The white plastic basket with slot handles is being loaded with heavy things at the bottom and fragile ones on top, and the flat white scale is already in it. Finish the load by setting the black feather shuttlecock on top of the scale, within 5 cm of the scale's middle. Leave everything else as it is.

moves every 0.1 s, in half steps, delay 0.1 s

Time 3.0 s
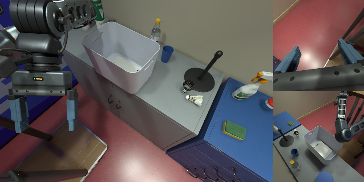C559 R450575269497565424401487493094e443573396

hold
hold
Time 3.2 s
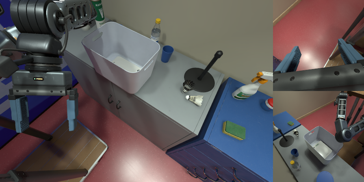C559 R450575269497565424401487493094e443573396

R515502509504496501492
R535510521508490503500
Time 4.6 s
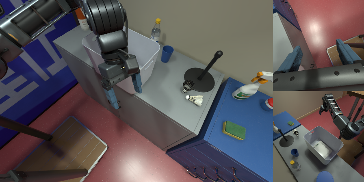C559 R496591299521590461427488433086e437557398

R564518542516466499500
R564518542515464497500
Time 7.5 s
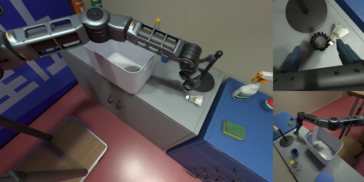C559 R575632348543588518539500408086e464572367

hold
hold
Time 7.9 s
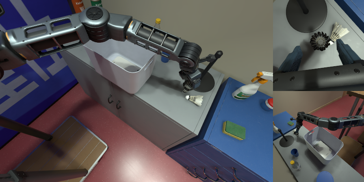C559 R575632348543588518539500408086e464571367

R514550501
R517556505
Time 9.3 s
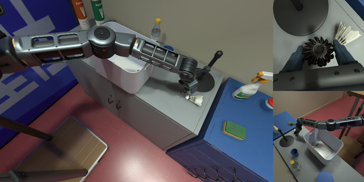C559 R581650350543588518539500408071e468584358

hold
R498496500500500500497
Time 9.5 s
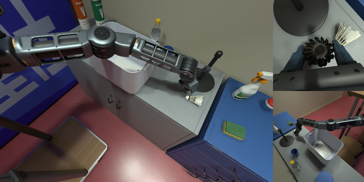C559 R581650350543588518539500408068e468584358

hold
hold
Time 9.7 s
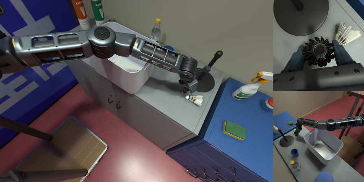C559 R581650350543588518539500408066e468584358

hold
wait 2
R498480500
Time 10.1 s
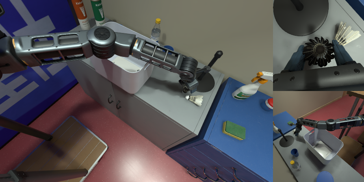C559 R581651350543588518539500408066e468584357

R498464500
R496444499
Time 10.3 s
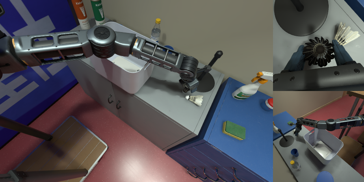C559 R581648350543588518539500408066e468584358

R496432499
R498422500
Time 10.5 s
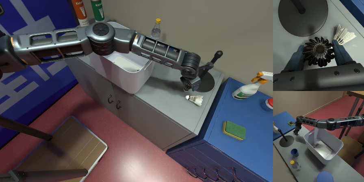C559 R581642350543588518539500408066e467581359

R498426500
R498442500
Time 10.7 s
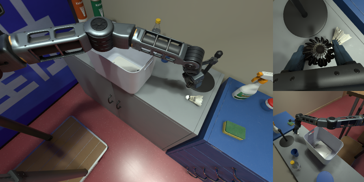C559 R581635350543588518539500408066e467576359

R498460500
R498478500
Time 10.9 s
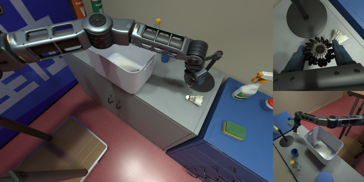C559 R581629350543588518539500408066e467573359

hold
hold
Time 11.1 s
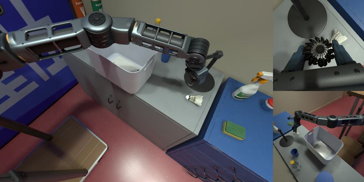C559 R581628350543588518539500408066e467572359

R496476499
R496452499
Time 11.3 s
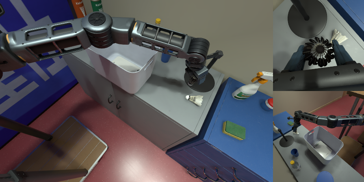C559 R581628350543589518539500408066e467572359

R498424500500498498500
R498406500498494498500
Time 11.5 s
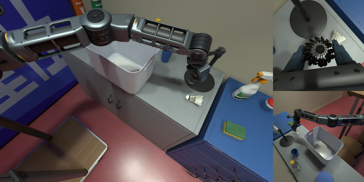C559 R581622350543588518539500408066e467570359

R498390500492486497500
R494388501489480496500
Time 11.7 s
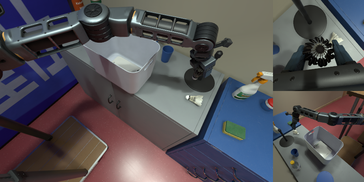C559 R581611350544588518542498409066e467565359

R483390503489474496500
R468396508487472496500
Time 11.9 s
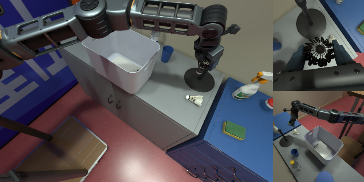C559 R580599350544588518549493413066e466559357

R446410517485470493500
R424430525485468493500
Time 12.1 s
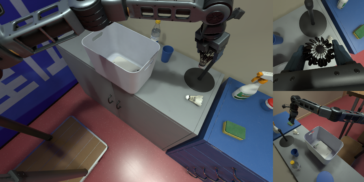C559 R576589352543588518558488420066e464553358

R409454528485466493500
R405474532485466493500
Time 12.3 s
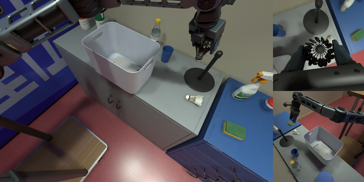C559 R568582354544588518567482428066e459548367

R405490532483468495500
R405496530483468495500
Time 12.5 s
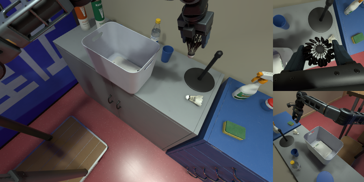C559 R558581358544588519575476438066e451544377

R408498528483468495500e430498575
R409498528485468495500e436520572
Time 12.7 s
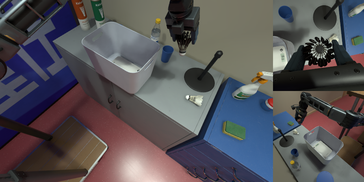C559 R548581361544588518581470449066e443542386

R411500529485466495500e437524566
R411498529483466495500
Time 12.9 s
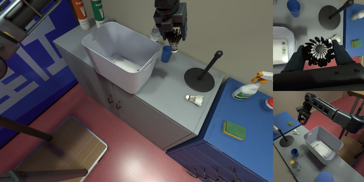C559 R539581364544588518585466461066e436543394

R411498529483468495500
R412500527484468497500
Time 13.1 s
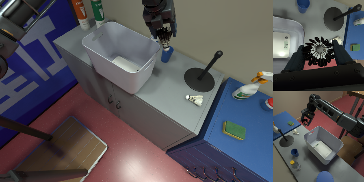C559 R530581368544588518589462474066e428544400

R412502525483468503500
R414504525482468507500
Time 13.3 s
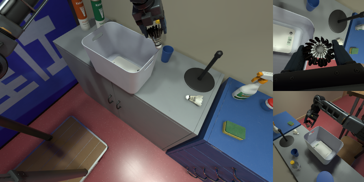C559 R520581370542589518591460487066e421544405

R416512525482468511500
R419522522484468511500
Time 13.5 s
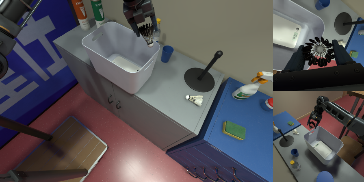C559 R511582373538591517592462501066e414543408

R423538519485468514500
R432552516485468516500
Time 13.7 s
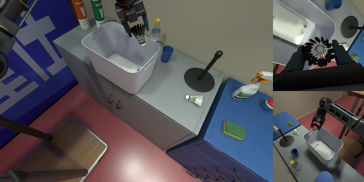C559 R503585376532593516593466514066e408544411

R447568513485470518500
R460578507487470518500
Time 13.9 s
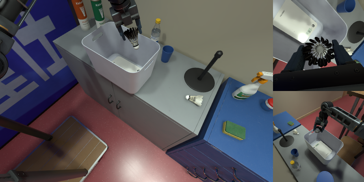C559 R496591378525596514592472527066e404546413

R475586504489470518500e510544510
R484590499491470519500
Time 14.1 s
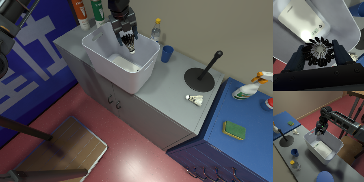C559 R493601379517598511590480538066e403549415

R491596496491470519500
R493600495492470519500
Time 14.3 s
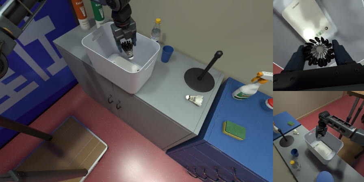C559 R491611379509599509586488549066e405554415

R494604497495474517500
R494602497496482513500
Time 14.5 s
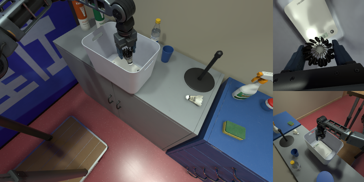C559 R491622379501600507581495558066e408559415

R496592497497490508500
R496578497
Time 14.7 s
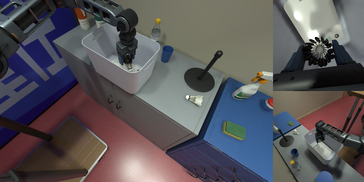C559 R490634379496600505578500563066e411565415

R493558505
R485540514e482530509
